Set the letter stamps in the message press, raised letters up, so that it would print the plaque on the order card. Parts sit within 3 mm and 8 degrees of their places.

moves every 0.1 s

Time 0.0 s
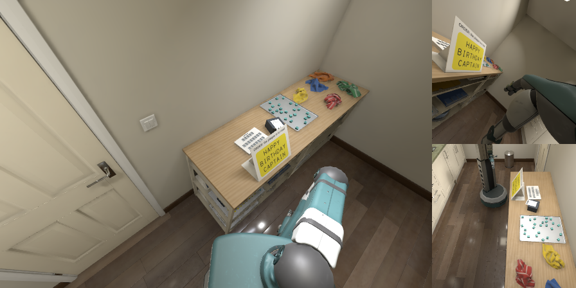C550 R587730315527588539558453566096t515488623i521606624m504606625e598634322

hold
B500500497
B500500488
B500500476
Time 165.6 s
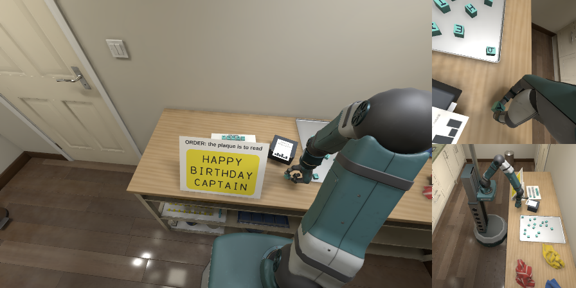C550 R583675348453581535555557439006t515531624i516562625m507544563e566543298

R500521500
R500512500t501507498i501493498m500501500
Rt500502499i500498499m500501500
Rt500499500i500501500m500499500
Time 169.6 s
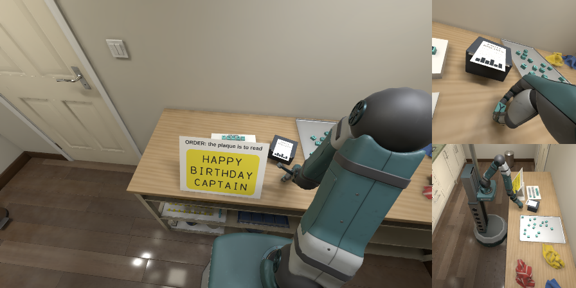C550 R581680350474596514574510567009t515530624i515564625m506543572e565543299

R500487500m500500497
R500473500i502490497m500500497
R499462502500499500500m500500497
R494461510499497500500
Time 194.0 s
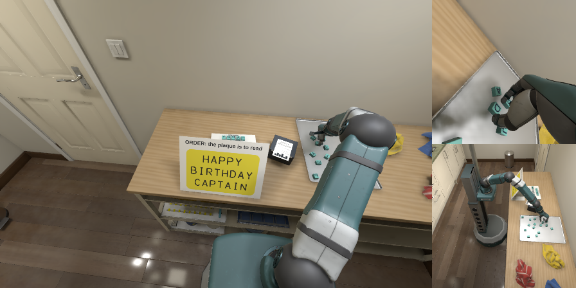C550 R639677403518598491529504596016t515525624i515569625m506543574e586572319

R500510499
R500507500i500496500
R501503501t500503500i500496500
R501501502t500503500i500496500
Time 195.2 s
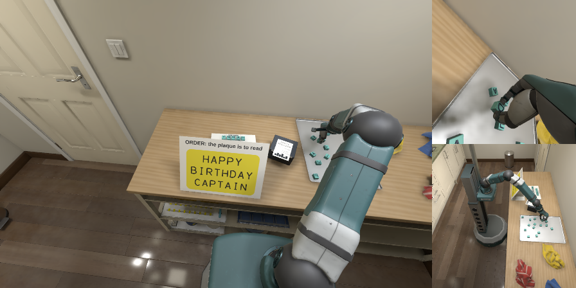C550 R638671400510599490538506592006t515531624i516562625m506544570e585569317

R482499460499531522500m500500497
R475502450498541527500m500500497
R468503446496546528500
R465503447495548526500m500500497
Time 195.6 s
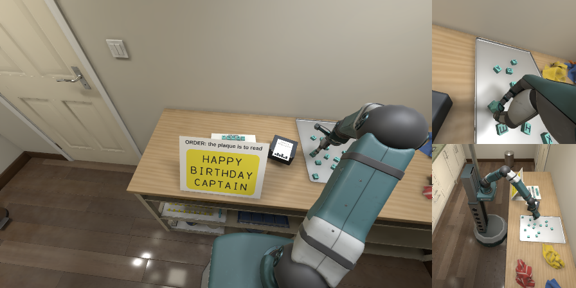C550 R625672380468595494577530557006t515531624i516561625m506544567e583559309

R461504449493548524500
R457504452491548522500m500500497
R452504455488547519500
R448503458486545516500
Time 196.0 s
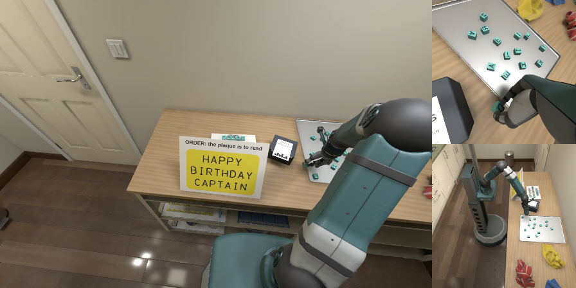C550 R606673362445582514582557495006t515531624i516561625m506544564e577550303

R445503462484542513500m500501499
R446503467483537509500
R456504476486528505500
R469505484489518502500
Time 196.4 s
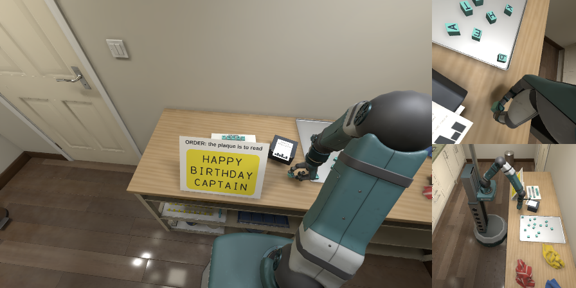C550 R586674350446580525562558447007t515531624i516561625m506545563e570545300

R483511492494509501500
R494515497497503501500
R499514500
R501509500t501507499i501493498
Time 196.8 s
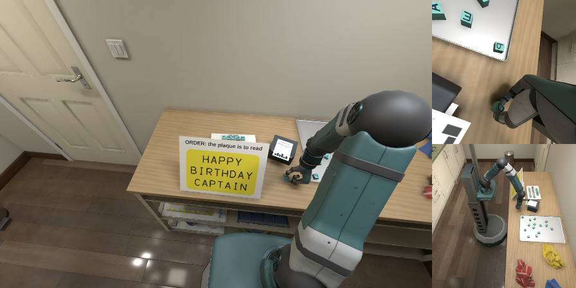C550 R583679349446581524559557442007t515531624i516561625m506545563e569547303

Rt500502499i500498499
Rt500499500i500501500
Rt500497500i500503500
Rt500496500i500503500
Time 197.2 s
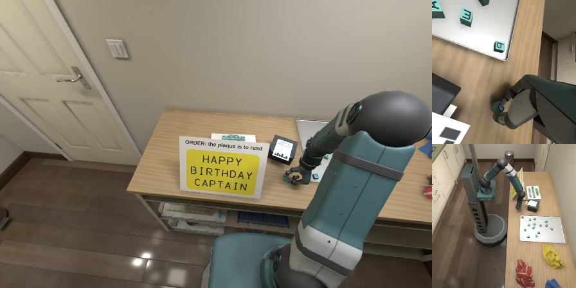C550 R583680348446581524559557442010t515529624i516564625m506545563e570548304

Rt500497500
Rt500499500i500502500
Ri500502500
Ri500502500
hold
Ri500502501
hold
Ri499503501
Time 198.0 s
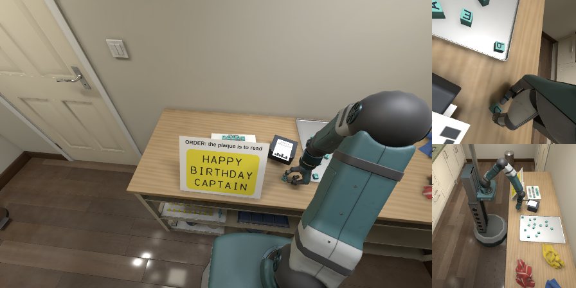C550 R583680348446581524559557442012t515527624i516565625m506545563e570548304

R500500500t500497500i499508500m500499502
R500496500t500496500i499509500m500499506
R500491500i499510500
R500485500t500497500m500500506
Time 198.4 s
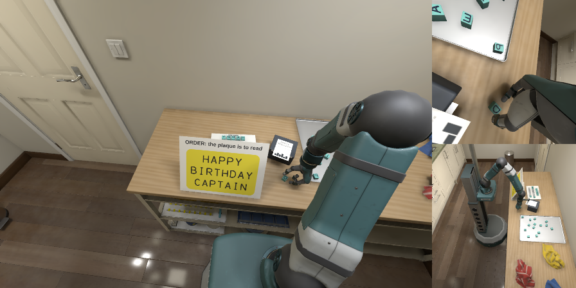C550 R583677348446581524559557442020t515524624i515574625m506544569e569547303

R500481500501499500500i500499500m500500506
R500486500504493499500
R499494500508486498500i500497500
R499500502513475496500i500498500
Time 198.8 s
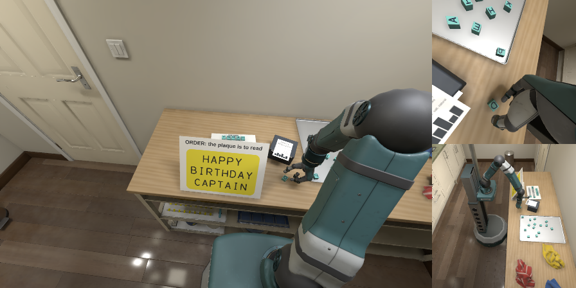C550 R583673349444580523567560456020t515522624i515572625m506543574e567543298

R499501503518465492500
R498500502520459488500
R497500502519458485500
R497500502517457481500
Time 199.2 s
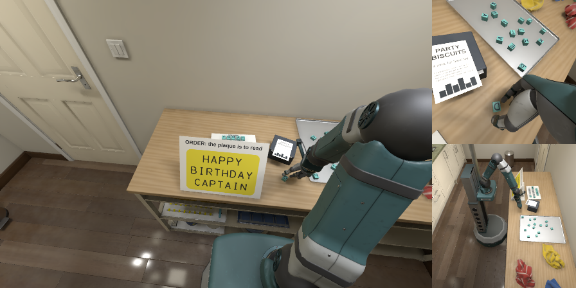C550 R582673349448585513585549517020t515522624i515572625m506543574e564540293

R496500503516458478500
R495499502514461477500
R494500502511466478500
R495503501507477484500
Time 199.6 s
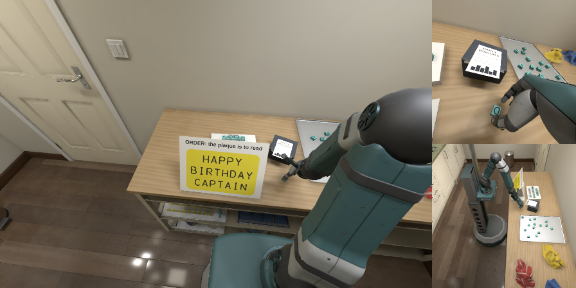C550 R582673350472596507573516567020t515522624i515572625m506543574e562539291

R497507501504487491500
R498512501502495496500
R499516500t500505500i500495500
R499515500t500509500
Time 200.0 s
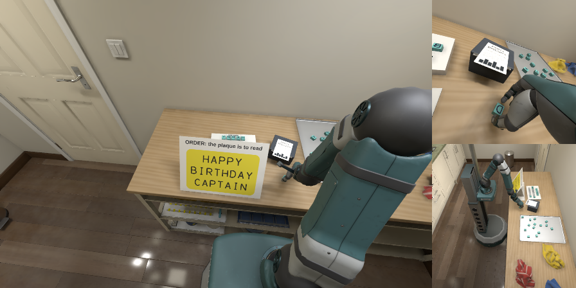C550 R581679350477597508568511572017t515524624i515570625m506543574e564541296

R500510500t500503500i500495500
Rt500503500i500495500
Rt500502500i500495500
hold
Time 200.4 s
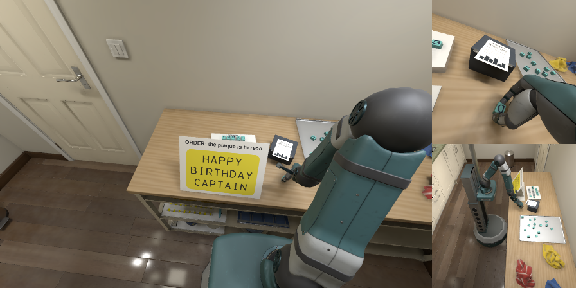C550 R581680350477597508569511572011t515528624i515565626m506543574e565543298

R500499500t500501500i500498499
R500495500t501504499i501494498m500500499
R500489500t501508498i502490497m500500497
R499480501500499500500t501509497
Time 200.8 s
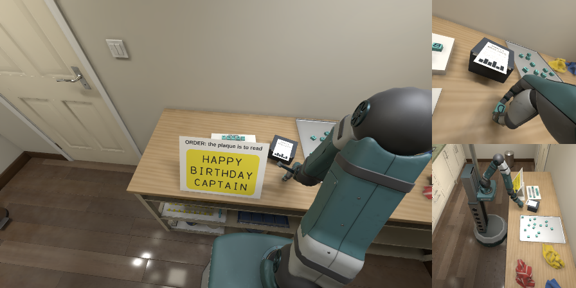C550 R581677350477597508569511572010t515528624i516563625m506544572e564542296

R497473504t500510498i501490498m500500497
R490467514499495500500t501510498m500500497
R481463527498491500500m500500497
R470458540497487500500m500500497
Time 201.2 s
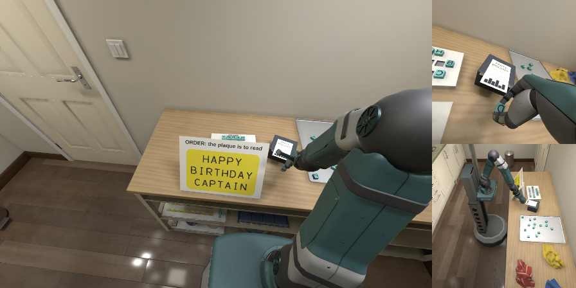C550 R576663358477597504562512578009t515529624i515563626m507544569e558536287

R460456548496484500500
R453462550496483500500m500500497
R449471549496484500500
R446484546497484500500
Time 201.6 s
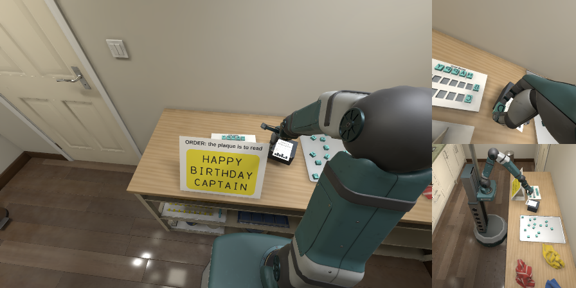C550 R558649377477597493542516589009t515529624i515563626m507544565e551535286

R443493544497484500500m500501497
R440506540497485500500
R439517536497485499500
R437529532497485499500
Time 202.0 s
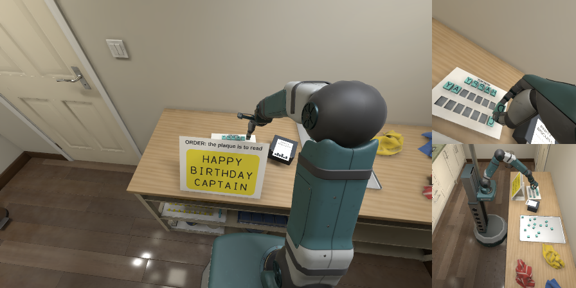C550 R535652392482597483522521595010t515529624i515563626m507545563e545541300

R437537529497486499500
R444540523498488499500
R454538516499491500500
R471529509500495500500
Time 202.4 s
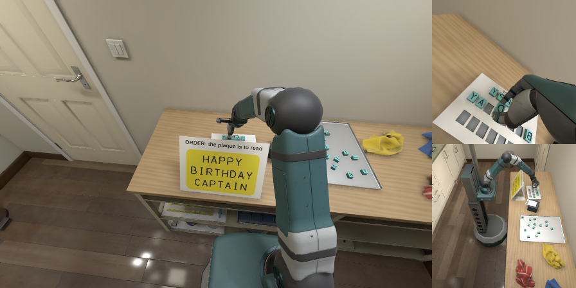C550 R514667400486596477507524597010t515529624i515563626m507545563e536554315

R486520503500498500500
R496512500
R499507500
hold
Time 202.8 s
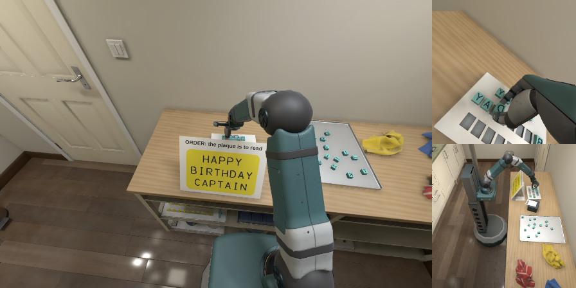C550 R513671401486596477506524597010t515529624i515563626m507545563e534557318

hold
hold
R500502499504499501500
R500504498506499501500
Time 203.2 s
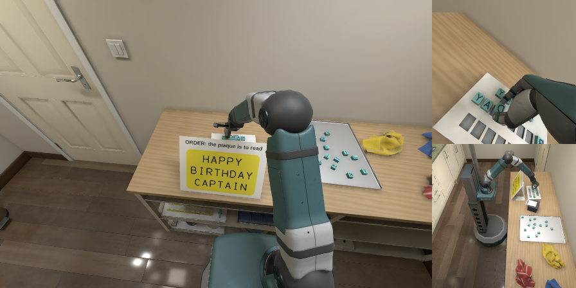C550 R512672401486597480505521598010t515529624i515563626m507545563e534557318

R501507498505499501500
R501509499
R500508500
R500505500500500500500
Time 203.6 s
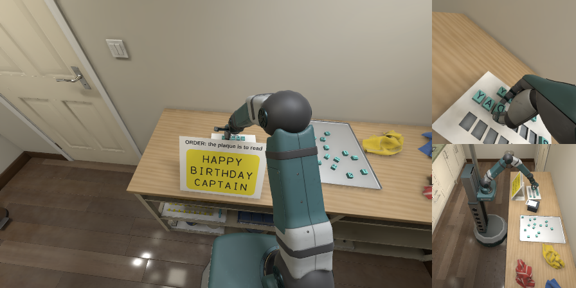C550 R513675401486597483505518598010t515529624i515563626m507545563e534558319

R499502500
R498501502t500509498i502490497
R498501501501500500500
R499501500502500501500
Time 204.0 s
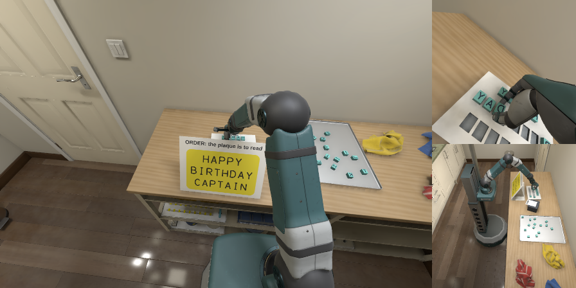C550 R512676401485598484505517598010t515529624i516563625m507545563e534558319

R500501499504500501500
R500502498505500501500
R500502498506500501500
R500502499505500501500
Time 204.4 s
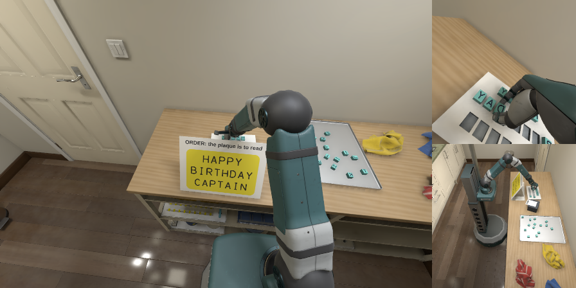C550 R512676401484598491505510599010t515528624i516563625m507545563e534557318

R500502499503500501500
R500502499502500500500t500508498i501494498
R500501499t500503499i500498499
Rt500499500i500501500
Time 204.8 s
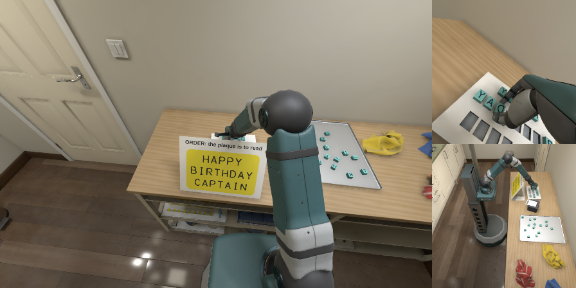C550 R512677400484598493504508600011t515528624i515564625m507545563e534557318

Rt500496500i500503500
Rt500495500i500504500
hold
Rt500499500i500503500
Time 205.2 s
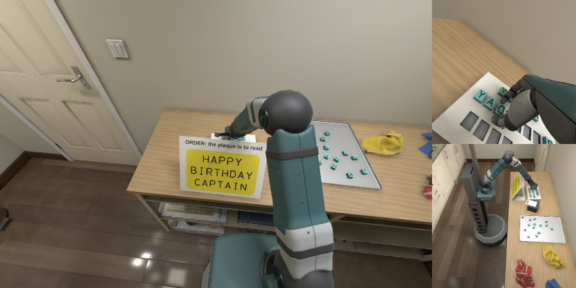C550 R512677400484598493504508600017t515523624i516567625m507545563e534557318

Ri500503500
hold
hold
Ri500502501
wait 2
R500495500
R500487500
R500473500m500499503
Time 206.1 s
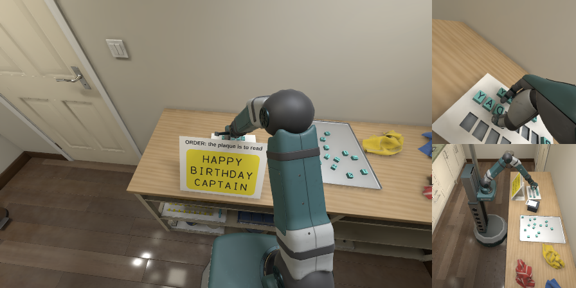C550 R512674400484598493504508600018t515524624i516569626m507545563e534555317

R503463500500501500500t501498500i500502500m500499507
R513465497500502500500t500498500m500498507
R526473493500503499500m500500506
R546479488499506498500m499500505
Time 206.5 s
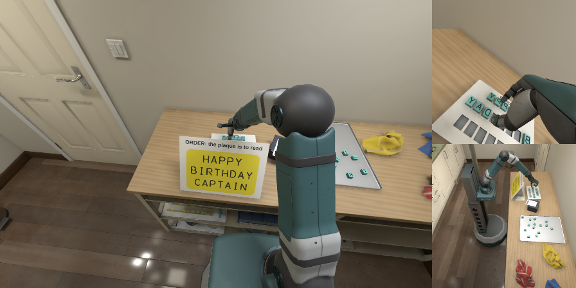C550 R518661399484599494507507599019t515522624i516571626m507543570e538548309

R563482483499508497500
R573485481499510497500
R576487480499511497500
R577490480499511497500
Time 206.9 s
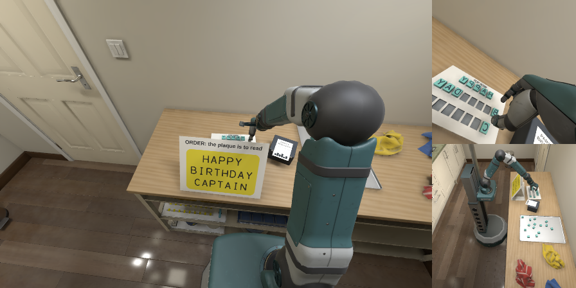C550 R545654392487599495521508598020t515522624i516572626m506543573e547541300

R579493480498511496500m500500501
R580496480498512497500
R581498480498512497500
R580500480498512497500
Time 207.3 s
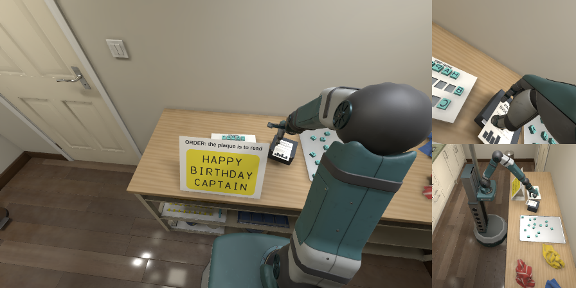C550 R576652384490599495537509592020t515522624i516572626m506543574e556539295

R580503479498512497500
R580506479498512497500
R581509478498511497500
R581512479498511497500
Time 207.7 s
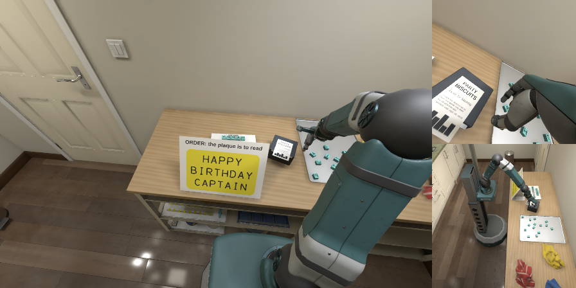C550 R607654376492599493552510585020t515522624i516572626m506543574e567541295

R580514479498511497500
R577516479498510497500
R570518480498508498500
R553520485498506498500
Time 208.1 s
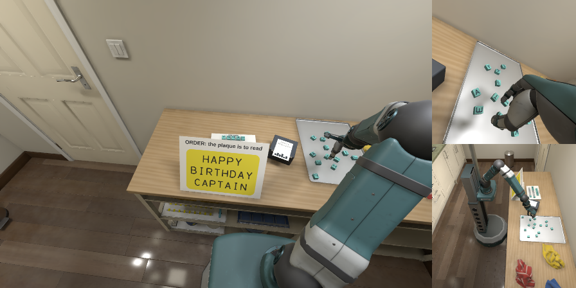C550 R637660368494599491564511576020t515522624i516572626m506543574e580548297

R534523490
R516526495
R506527497
R502521498
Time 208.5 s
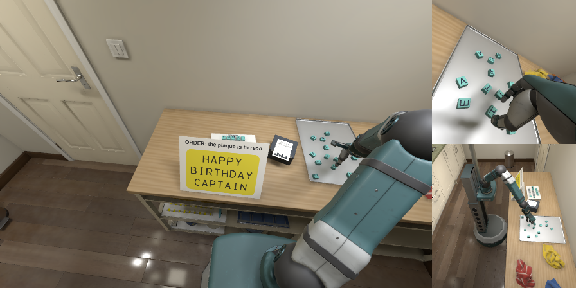C550 R645670366494599490566511574020t515522624i516572626m506543574e587555300

R501513499
hold
hold
hold
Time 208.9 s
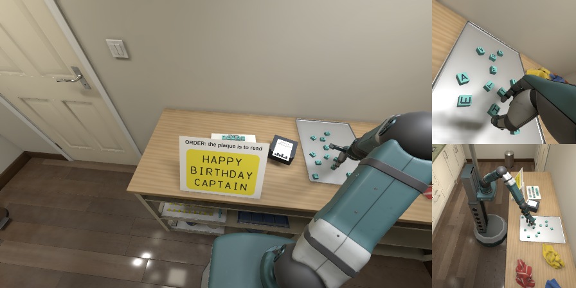C550 R645674366495599490566511574020t515522624i516572626m506543574e589556301

R500503499501501500500
R500507499501502500500
R500511499
R500512499t500505500i499494500
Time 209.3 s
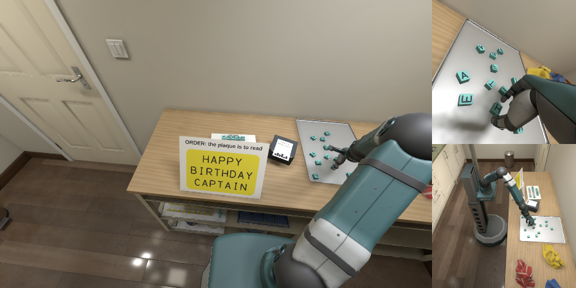C550 R645677365494599492567510573020t515522624i516572626m506543574e589557302

R500509500
R500506500t500505500i499493500
R501504501t500505500i500494499
Rt500504500
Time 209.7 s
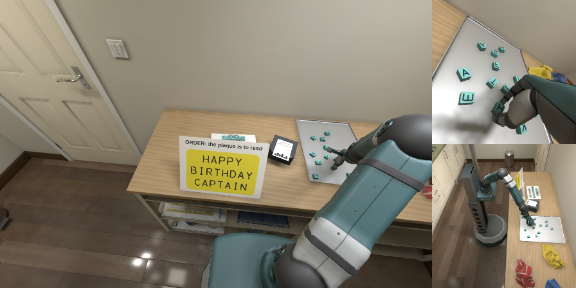C550 R646679366494599492567510573011t515528625i515564626m506543574e591559303

R501500501t500501499i500496499
R500499501t501505498i501493498m500501499
R500494500t501509497i502489497m500500497
R500487500t501510497
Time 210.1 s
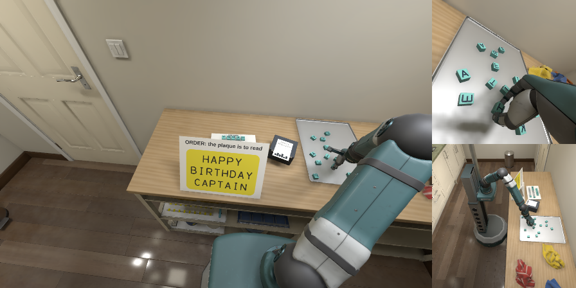C550 R646678366494599492567510573010t515528624i516563625m506543572e590559303

R500474500t501510498m500500497
R498463501m500500497
R490462503500499501500m500500497
R479469505499497501500m500500497
